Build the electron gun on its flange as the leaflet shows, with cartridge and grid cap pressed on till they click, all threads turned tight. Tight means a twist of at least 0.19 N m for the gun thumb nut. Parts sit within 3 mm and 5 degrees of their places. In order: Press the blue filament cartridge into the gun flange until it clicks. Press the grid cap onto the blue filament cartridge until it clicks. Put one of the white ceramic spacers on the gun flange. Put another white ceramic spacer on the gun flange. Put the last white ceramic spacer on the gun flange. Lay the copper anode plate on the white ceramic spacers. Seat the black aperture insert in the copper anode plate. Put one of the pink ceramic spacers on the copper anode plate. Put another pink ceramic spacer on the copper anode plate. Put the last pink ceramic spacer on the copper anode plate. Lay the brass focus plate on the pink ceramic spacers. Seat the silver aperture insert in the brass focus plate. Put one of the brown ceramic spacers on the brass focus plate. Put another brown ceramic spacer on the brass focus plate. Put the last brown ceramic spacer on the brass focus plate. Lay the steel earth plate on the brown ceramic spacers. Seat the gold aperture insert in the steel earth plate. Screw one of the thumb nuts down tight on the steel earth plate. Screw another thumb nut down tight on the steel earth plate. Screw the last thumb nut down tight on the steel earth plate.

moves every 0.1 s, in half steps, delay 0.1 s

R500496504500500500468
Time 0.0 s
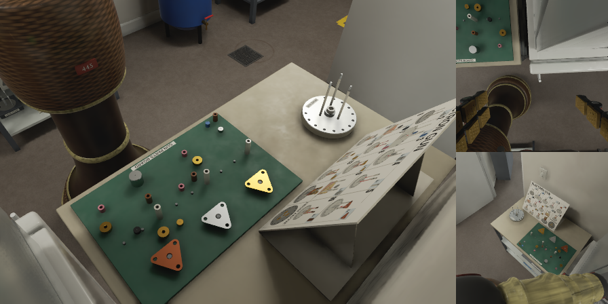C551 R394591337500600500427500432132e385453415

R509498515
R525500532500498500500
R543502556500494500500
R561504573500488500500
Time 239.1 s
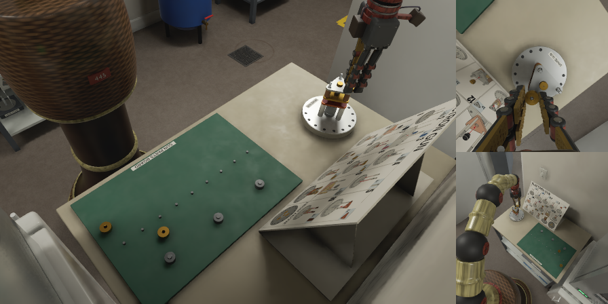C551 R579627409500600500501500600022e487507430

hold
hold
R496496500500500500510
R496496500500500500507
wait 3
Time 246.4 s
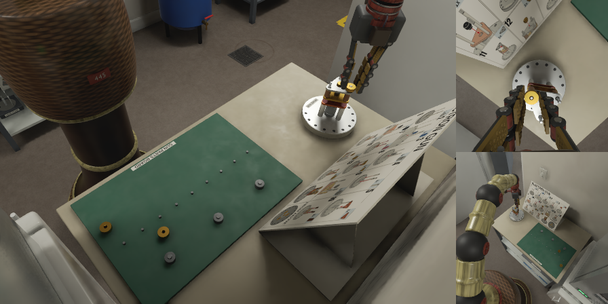C551 R579627409499600500403499526023e488508430

R498494500498612500500
R498494498498612500500
R498494498498612498500
R496494498498612498500
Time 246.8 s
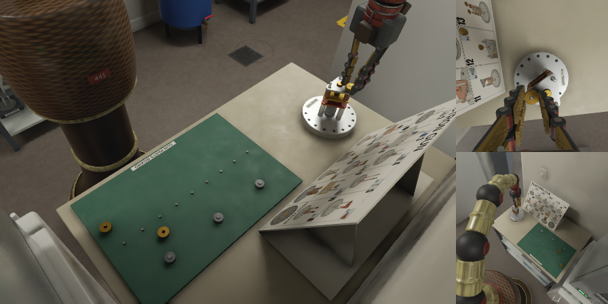C551 R579627409499600500454499589023e488508430

R496494498498586498500
R496494498500540500500
R496494498500510500500
hold
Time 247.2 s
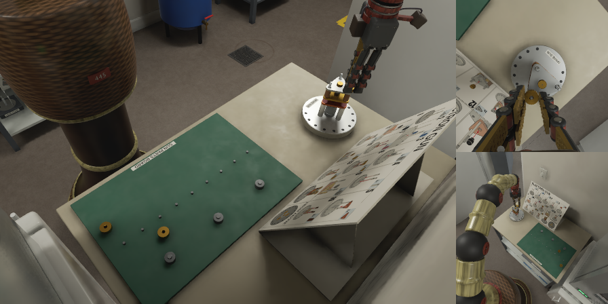C551 R579627409500600500502500600023e488508430

hold
R496494498498498500510
R496494498498498500506
hold
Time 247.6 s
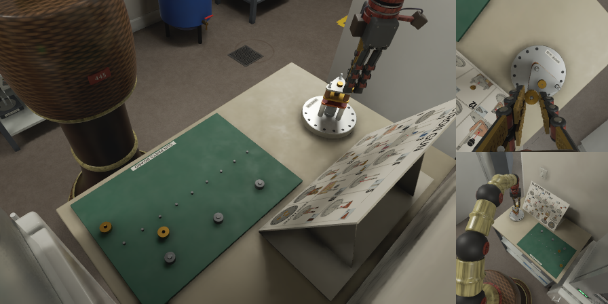C551 R579627409500600500503500600023e488508430

hold
hold
R496498502500500500500
R496496502500476500500
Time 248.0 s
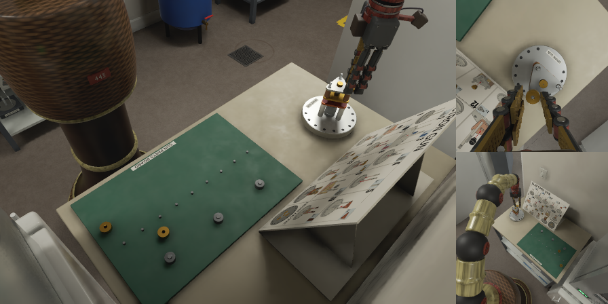C551 R579627409500600500503500600029e488508430

R496490502502430500500
R496488500502400500500
R494492501500390498500
R494496501500388498500
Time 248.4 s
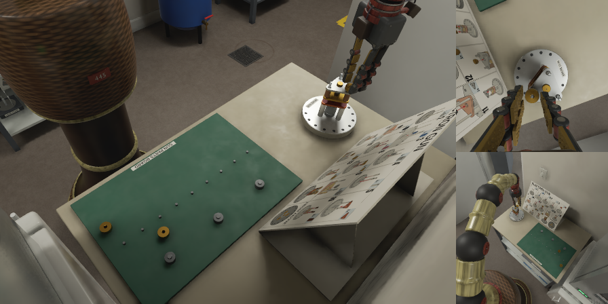C551 R579626409500600500441500581029e488507430

R496496500500388500500
R498494500502390500500
R498496500502390500500
R496496500500390500500
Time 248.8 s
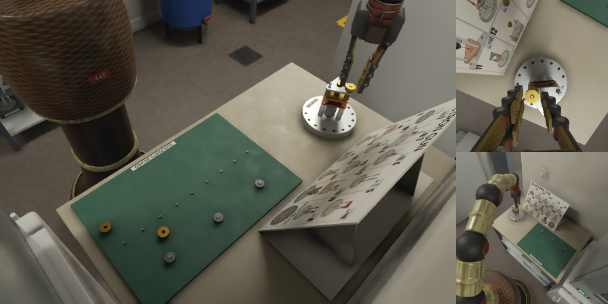C551 R579626409500600500401500511029e488507430

R494496501500388500500
R496494500500388500500
R496496500500390500500
R496496500500390500500
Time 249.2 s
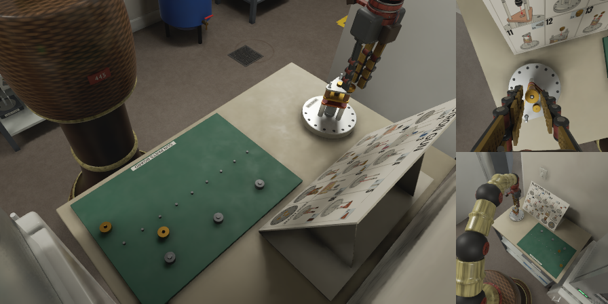C551 R579626409500600500419500441029e488507430

R496496500502388500500
R496496500502388500500
R496496500500390500500
R496496500500390500500
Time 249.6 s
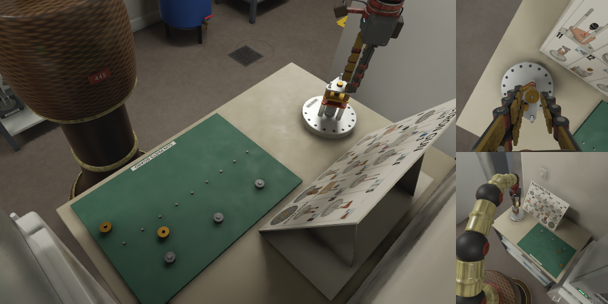C551 R579626409500600500500500400029e488507430

R496494500500390500500
R496496500502390498500
R496496500502388498500
R496496500500388500500
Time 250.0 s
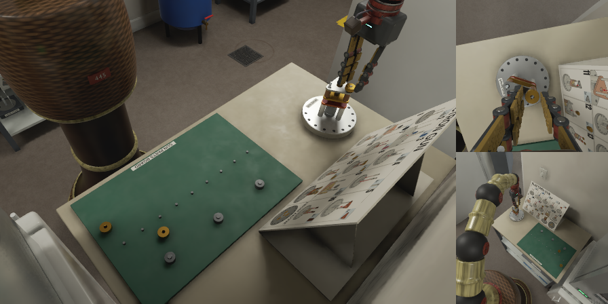C551 R579626409500600500566500425029e488507430

R496494500500390500500
R496496500500390500500
R496496500500388500500
R496498500502388500500
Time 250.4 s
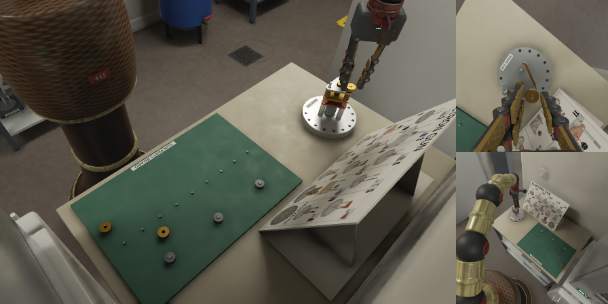C551 R579626409500600500600500500029e488507430

R496502500502390498500
R496504500502390498500
R496500500500388500500
R496496500500414500500
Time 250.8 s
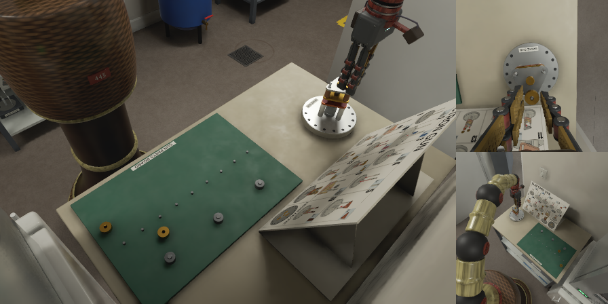C551 R579627409500600500559500581029e488508430

R496494500500460500500
R496494500500490498500
hold
hold
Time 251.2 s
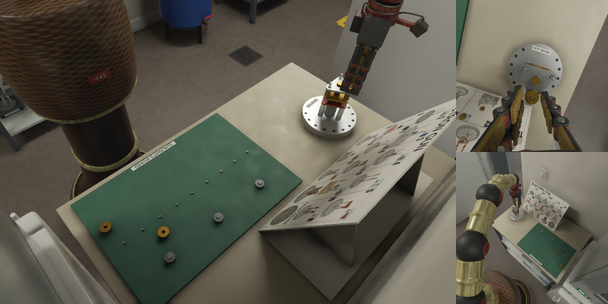C551 R579627409500600500543500590029e488507430

R496496500500500500491
hold
hold
R496496500
hold
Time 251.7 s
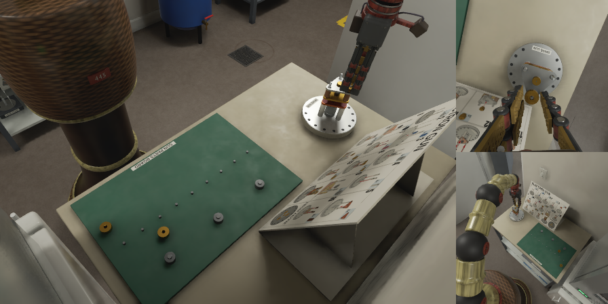C551 R579627409500600500543500590024e488507430

hold
R496496500500526500500
R496496500500570500496
R496496500500600500500
